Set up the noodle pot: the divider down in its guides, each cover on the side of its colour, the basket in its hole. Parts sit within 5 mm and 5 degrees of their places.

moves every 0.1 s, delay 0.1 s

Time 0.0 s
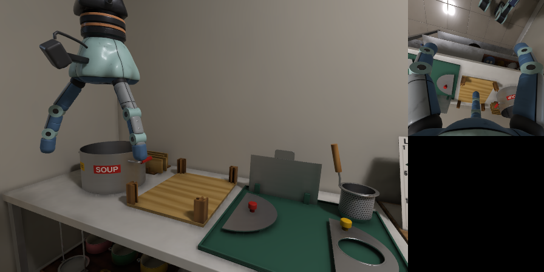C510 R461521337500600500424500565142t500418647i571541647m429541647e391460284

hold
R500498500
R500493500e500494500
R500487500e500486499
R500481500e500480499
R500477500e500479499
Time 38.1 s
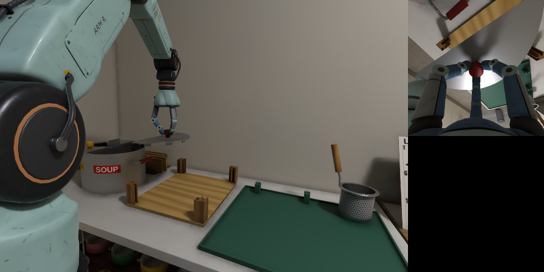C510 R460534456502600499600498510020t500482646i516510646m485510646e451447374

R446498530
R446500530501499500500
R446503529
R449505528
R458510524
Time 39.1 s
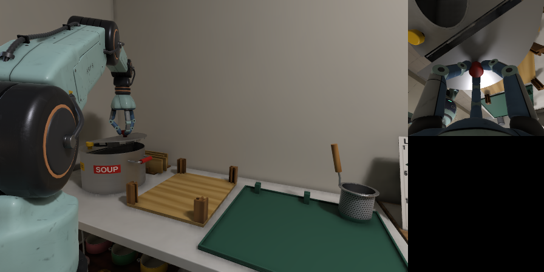C510 R418540476502600500599498511020t500482646i516510646m485510646e432471391

R500499500
hold
hold
hold
R498506501501501501500
R497513502502501502500
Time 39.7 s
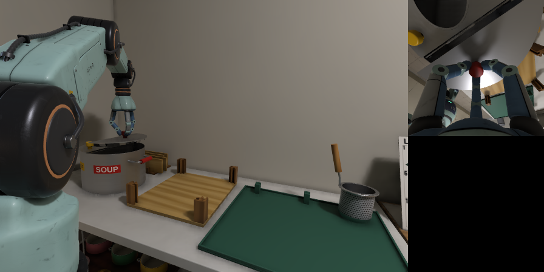C510 R418541476501600500599499511020t500482646i516510646m485509646e432471391

R496515502
R496513502
R497512501i463475466m536477468
R499510500
R500508500
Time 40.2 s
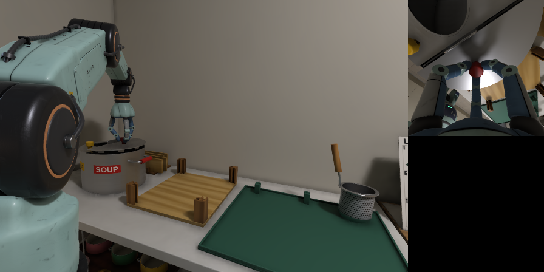C510 R416548477500600501599500510020t500482646i516510646m485509646e432472392

R500507500t500525486i470480477m529482478
R500504500t500509496i488492494m511493494
R500501500t500499500i501501500m499500500
Rt500497500i502502500m497501500
Rt500496500i504502500m496502500
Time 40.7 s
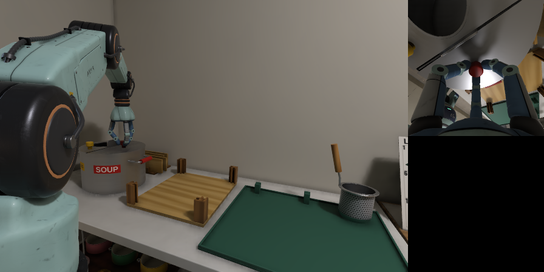C510 R416551477499600502599500510024t500480646i518510647m483510646e432473392

Rt500492500i507504500m493504500
Rt500492500m493504500
Rt500495500i504502500m495503501
Rt500499500
hold
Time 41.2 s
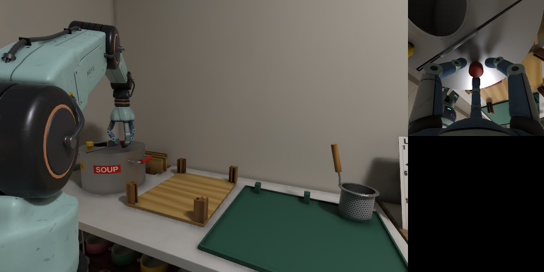C510 R416552477500600501599500510040t500472646i524514647m475515647e432473392

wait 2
R500490500
R501480499t500504500i496498500m504497500
R507475497t500508498i489494496m511493496
R516476495500500499500t500504500i496498500m504498500
R532477490501501498500t500510496i486492494m514492494
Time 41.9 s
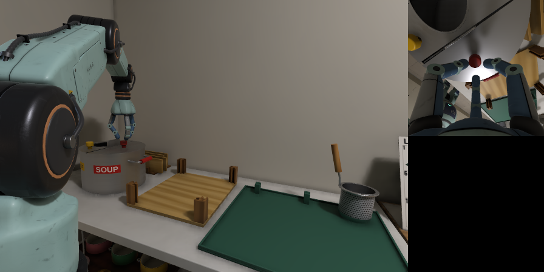C510 R418543477500600502599500510028t500477646i519511645m481511645e433470391

R546479485501501498500t500498501i502501501m498501501
R556480482501500498500t500498501i503502501m497502501
R559483481501500497500i507504503m493504503
R561486480501500497500
R561488480501500497500
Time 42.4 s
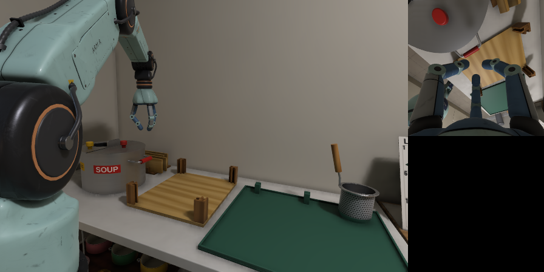C510 R445533469504600504599496510029t500477646i519511646m481511646e444455382

R561489480502500496500
R561489480502500496500
R561490481501500496500
R561491481501500496500
R562492480502500496500
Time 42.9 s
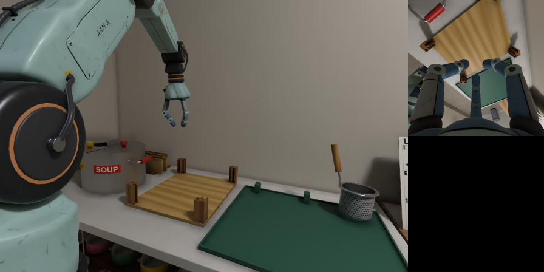C510 R479527460510599508599490509030t500477646i520511646m480512646e457446372

R562493480502500496500
R562494480502500496500
R563494480502501496500
R562494480502501496500
R562495480501500495500
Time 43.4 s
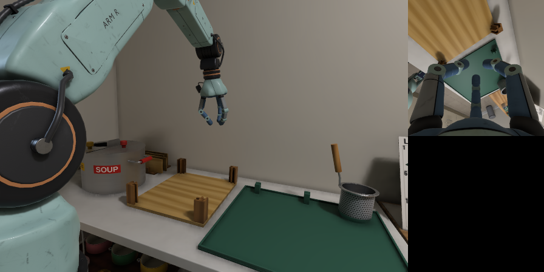C510 R514523450516598512598483508030t500477646i520511646m480512646e468443365

R561496480501500495500
R562497481502500496500
R563498480502500496500
R562499480502500496500
R562499480502500496500
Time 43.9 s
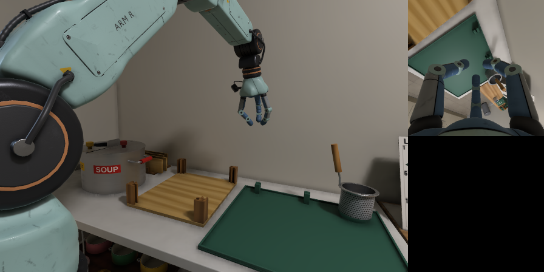C510 R549521441522596515597476508030t500477646i520511646m480512646e482446362

R562500480502500496500
R563501480502500496500
R562503480502500497500
R561506480501501497500
R558510481501501497500
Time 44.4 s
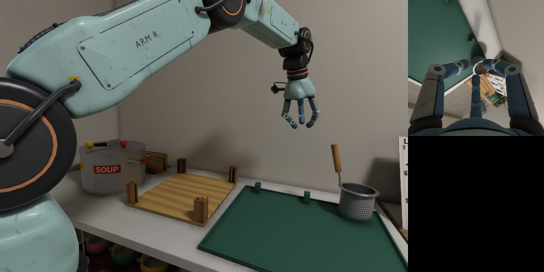C510 R584522431527594518595471507030t500477646i520511646m480512646e499459362

R548514485501500497500
R535516489501500497500
R520515493501500498500
R508512498
R503506500
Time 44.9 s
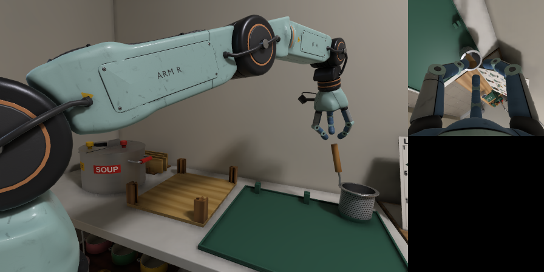C510 R603530425530593520595468506030t500477646i520511646m480512646e514479361

R501502500
R500500500
hold
hold
R501506499
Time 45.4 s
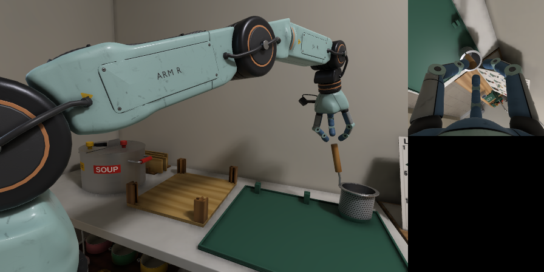C510 R603531425531593520594467506030t500477646i520511646m480512646e514480361

R503511498
R504515498
R504517498
R504518498
R504517498t500504500i496498500m504498500
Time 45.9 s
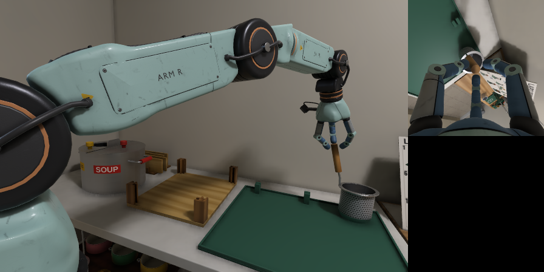C510 R605538424531593520594468506030t500477646i520511646m480512646e515481361

R504515498
R503511499t500504500i496498500m504497500
R501506500t500504500i496498500m504497500
R500502500t500504500i496498500m504497500
Rt500504500i496498500m504498500
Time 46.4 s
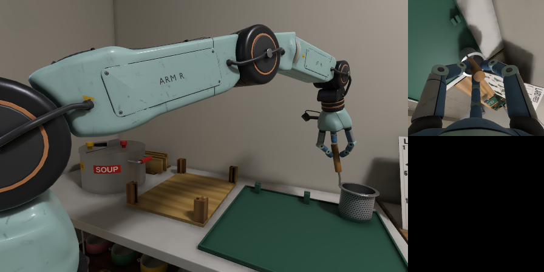C510 R606544424531593520594468506020t500482646i515509646m485509647e516483361

Rt500499500i496497500m505498500
Rt500506497i492495495m509495495
Rt500519489i477486483m524486483
Rt500531480i465480468m535480468
Rt500532478i464480466m536479465
Rm535479466
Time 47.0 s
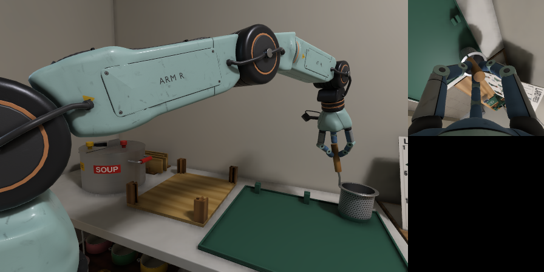C510 R607544424531593520594468506013t500484646i512507646m488507646e516483361

R500497500i465479467
R500494500t500530480
R498487501
R494481501
R485475503500500499500
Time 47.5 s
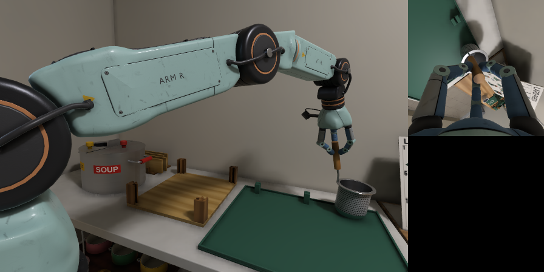C510 R606541424531593520594468506012t500485645i512507645m488507646e516483361

R475473506
R463473509
R453474511500500499500
R447475512
R446477513
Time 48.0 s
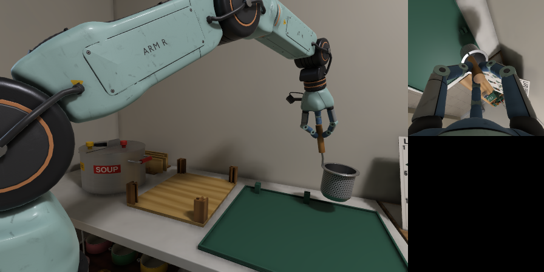C510 R590528427532593520594466506012t500485645i512507645m488507646e503461359

R445480514500499499500
R445481513m535477466
R445481513
R444482514500500500500
R445483514500500499500
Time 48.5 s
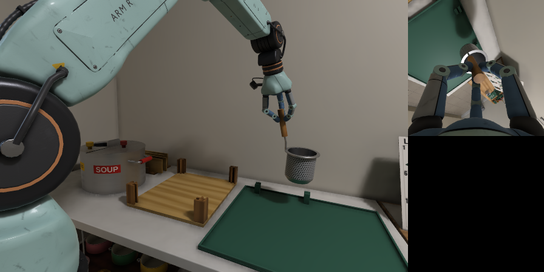C510 R560516433533592521593465507012t500485645i512507645m488507646e483442355

R444483514
R444484514500500499500
R444484514
R444484514500499499500
R443485514
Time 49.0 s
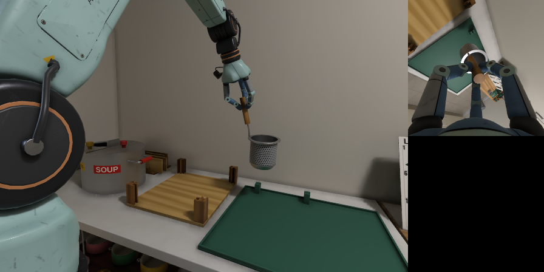C510 R529507440535591522593463506012t500485645i512507645m488507646e467433351

R443486514
R444486514500500499500
R443486514
R443487514500499499500
R444488514
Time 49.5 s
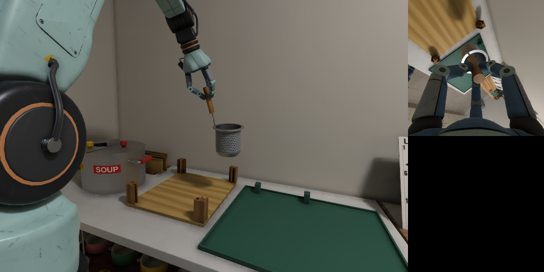C510 R495499447537590523592461507012t500485645i511507645m488507646e454429348

R443488514500500499500
R443489514500500499500i466478468m534477466
R442489515
R443490515500499499500
R444491514
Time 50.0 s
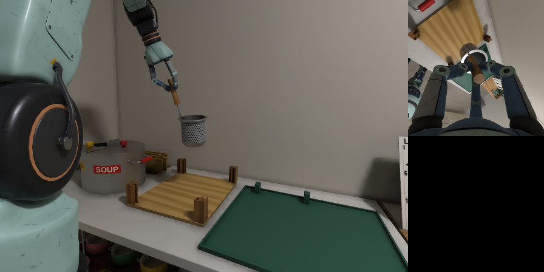C510 R466493453538589523591459508012t500485645i511507645m488507646e446430351

R443492514501500499500
R442493515
R442494515500499499500
R444497514500499499500
R447500514
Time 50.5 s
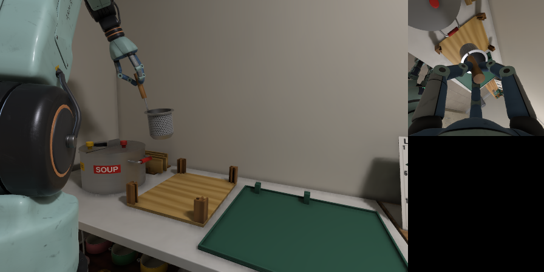C510 R435489460540589524590457508012t500485645i511507645m488507646e434436361

R452504512
R464507509
R476509506
R489507503
R496504501i467478468m534476465
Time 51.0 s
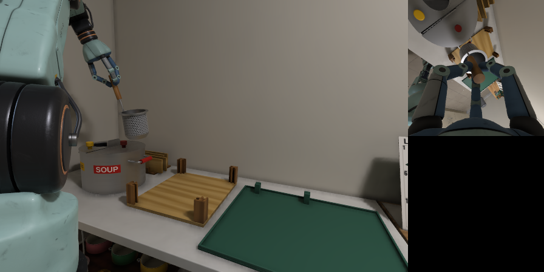C510 R412492464540588524590457508012t500485645i511507645m488507646e422446370

hold
R500501500500500499500
hold
hold
hold
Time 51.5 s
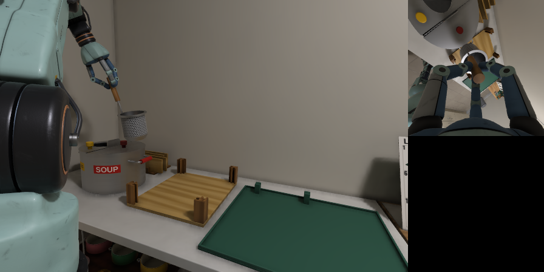C510 R411493465541588524590456508012t500485645i511507645m488506646e421447370

B500503500
B500508500
B501514500
B501519500
B502523500
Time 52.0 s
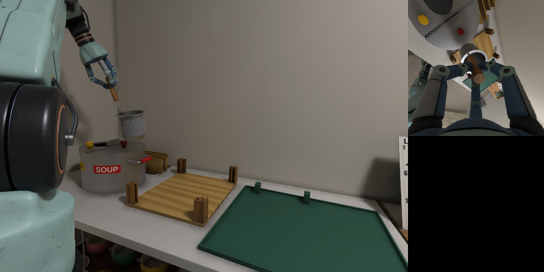C510 R409493466540588525590457508012t500485645i511507645m488506646e419447371

B502527500
B502531500
Ri467477469 B502534500
B502536500
B503536500
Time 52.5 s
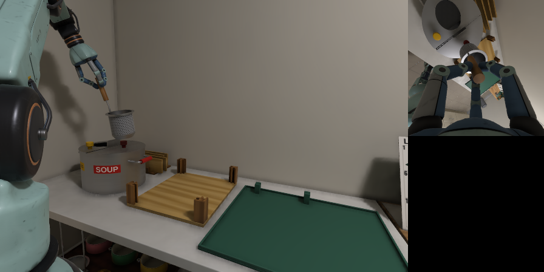C510 R395493473540588524590457508012t500485645i511507645m488506646e405447379

B503536500
B502535500
B502533500
B502531500
R501499499 B502528500
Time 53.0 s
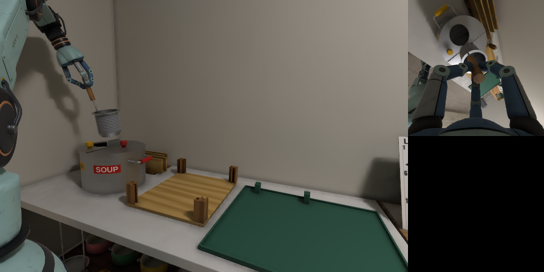C510 R378493482541588524590456508012t500485645i512507645m488506646e388447388

B502524500
B502519500
B501514500
B500509500
hold
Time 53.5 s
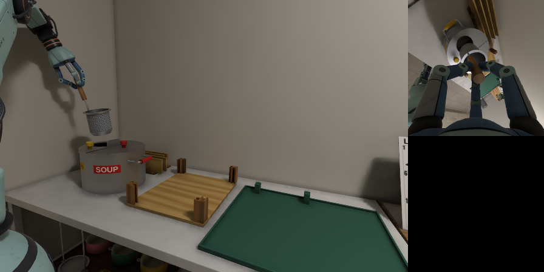C510 R367493488541588524590456508012t500485645i512507645m488506646e377447393

hold
hold
hold
hold
hold
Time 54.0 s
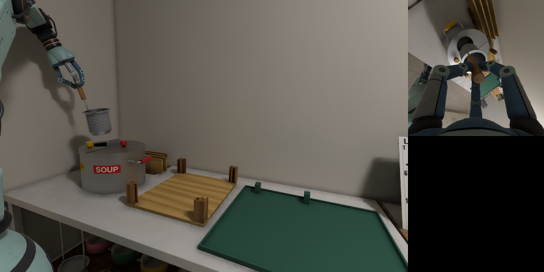C510 R367493488540588524590457508012t500485645i512507645m488506646e377447394

Ri468477470
hold
hold
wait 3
R503504500501499502500
R506510500502497504500
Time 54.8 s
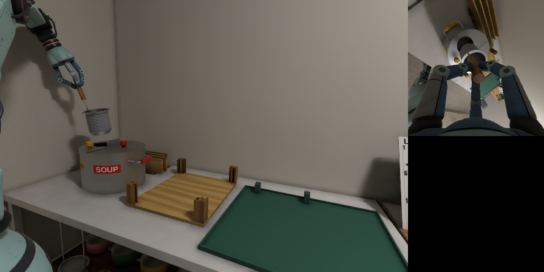C510 R366493488541588524590457508012t500485645i512507645m488506646e377447394

R506516503500498504500
R505521507498499502500
R504526510497500501500
R504527510497500502500
R505526509496500502500
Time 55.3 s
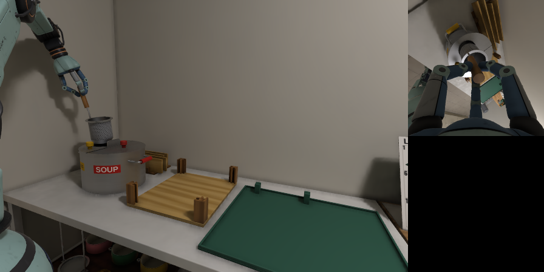C510 R369503491535591524592462511012t500485645i512507645m488506646e379447395

R505526509496500502500
R504532510495500502500
R504536509495500502500
R503533507496500502500
R502526503
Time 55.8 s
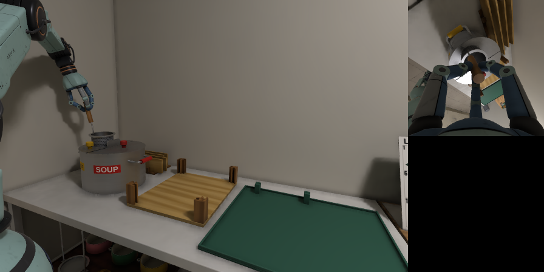C510 R371520496532594516593466514012t500485645i512507645m488506646e380456403

R501517501
R500511500500500500500t500524486i474482480m528481476
R500505500t500509496i490493495m511492494
Rt500499500i501500500m499500500
Rt500497500i502501500m497501500
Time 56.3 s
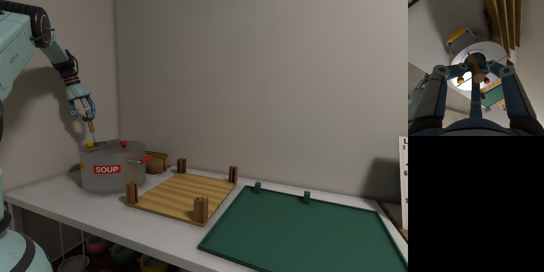C510 R371529497530594514594468514013t500484645i512507645m488507646e380459406

R500501500t500496499i504502499m496502499
R500501500
Rt500498500i502501500m498501500
Ri503502501m497502501
Rt500499501i503502501m497502501
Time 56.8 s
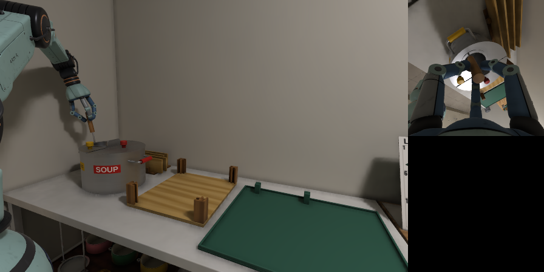C510 R371529497530594514594468514022t500479645i516509645m484509646e380459406

Rt500499501i503502501m497502501
Rt500498501
hold
Rm499501500
R500498500t500494500i506503500m495504500
R498491501t500490500i510506500m491506500
R496483502
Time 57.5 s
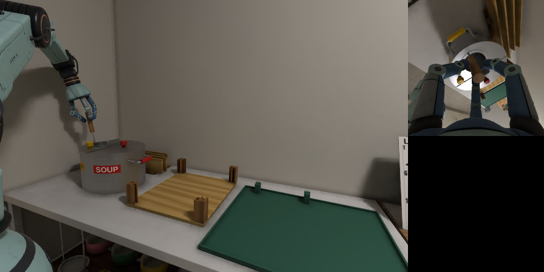C510 R371529497530594514594468514030t500476646i520511646m480511647e380459405

R494474502
R493469501t500495500i505503500m495503500
R494472495t500489500i509505500m490505500
R497478487
R501483472
